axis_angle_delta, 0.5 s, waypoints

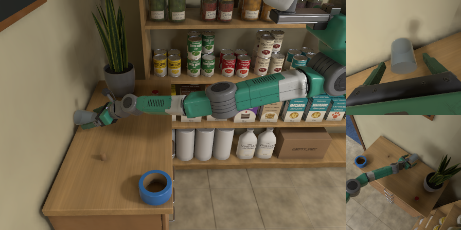R 855 -140 34, 87 -21 -44, -24 -97 0, 100. Base. Camera 525 720 696, -2 -80 -60, -100 3 -1

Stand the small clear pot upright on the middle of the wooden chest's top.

position: 0.0 0.0 0.0; gripper: 5.9
base: 0.0 0.0 0.0
